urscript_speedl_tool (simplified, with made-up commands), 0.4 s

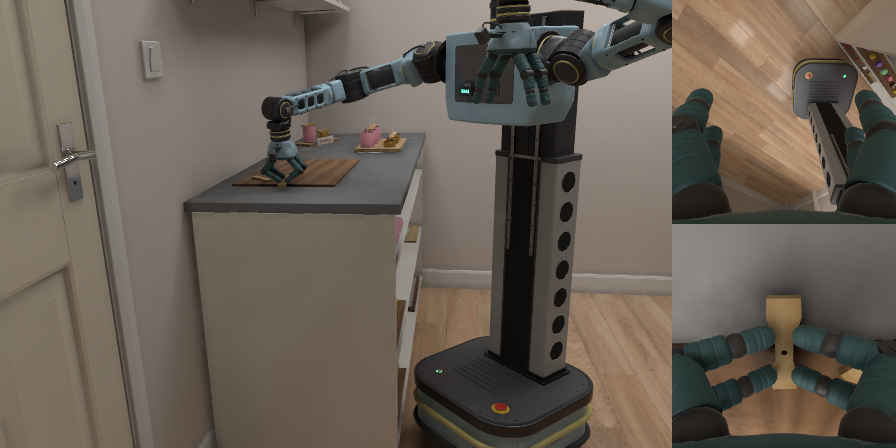R -161 338 1666, 4 99 14, -98 1 22, 11, tips 19 -13 109, 19 14 109, -19 14 109, -19 -13 109. L 327 76 1111, 0 100 0, -54 0 84, 112, tips 19 66 131, 19 -66 131, -19 -66 131, -19 66 131. Base. Camera 1171, -1 27 96, 100 4 0

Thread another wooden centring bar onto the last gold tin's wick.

right: speedl(in_tool([0.003, -0.001, 0.010, 0.01, -0.02, 0.00]), a=5)
right: rq_move(255)
right: set_thumb([0.000, 0.000, 0.000])
right: set_index([0.000, 0.000, 0.000])
right: set_middle([0.000, 0.000, 0.000])
right: set_ring([0.000, 0.000, 0.000])
left: speedl(in_tool([-0.001, 0.000, 0.000, 0.00, 0.00, 0.00]), a=5)
left: rq_move(0)
left: set_thumb([0.000, 0.000, 0.000])
left: set_index([0.000, 0.000, 0.000])
left: set_middle([0.000, 0.000, 0.000])
left: set_ring([0.000, 0.000, 0.000])
set_base([0.000, 0.000, 0.000])
